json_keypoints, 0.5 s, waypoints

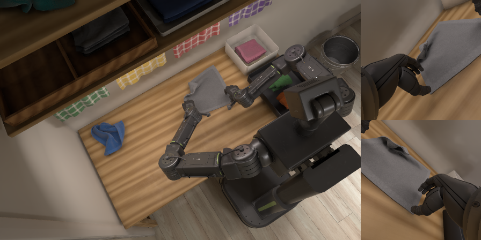R 465 -17 853, 7 -1 -100, 99 -11 7, 42, tips 12 13 104, 17 66 105, 4 67 106, -11 67 102, -23 69 91. L 511 195 855, 7 -2 -100, -95 30 -7, 42, tips 12 -12 104, 18 -66 105, 4 -66 105, -11 -67 102, -23 -69 91. Base. Camera -59 452 2288, 36 -11 -93, -52 -85 -10
{"right": {"points": [455.8, -16.6, 972.2, 434.0, -14.2, 850.3, 495.0, -20.7, 854.8], "thumb": [12.4, 12.5, 104.4], "index": [17.5, 66.4, 105.1], "middle": [3.5, 66.9, 105.5], "ring": [-10.8, 66.6, 102.3], "little": [-23.4, 68.8, 91.5]}, "left": {"points": [503.4, 197.5, 974.9, 482.0, 204.0, 853.0, 540.7, 185.1, 857.3], "thumb": [12.5, -12.0, 104.5], "index": [17.9, -66.4, 105.2], "middle": [3.6, -66.4, 105.1], "ring": [-10.7, -67.0, 102.4], "little": [-23.3, -69.0, 91.5]}, "base": [0.0, 0.0, 0.000]}

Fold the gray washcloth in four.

{"right": {"points": [455.2, -18.6, 932.5, 433.1, -16.3, 810.6, 494.1, -23.0, 815.0], "thumb": [12.5, 13.0, 104.6], "index": [17.3, 66.0, 105.2], "ring": [-10.8, 66.3, 102.2], "little": [-23.3, 68.8, 91.4]}, "left": {"points": [501.2, 196.2, 934.6, 479.4, 202.8, 812.8, 538.7, 185.6, 817.0], "thumb": [12.6, -12.2, 104.6], "index": [17.8, -66.3, 105.5], "middle": [3.7, -66.4, 105.0], "little": [-23.0, -69.0, 91.3]}}
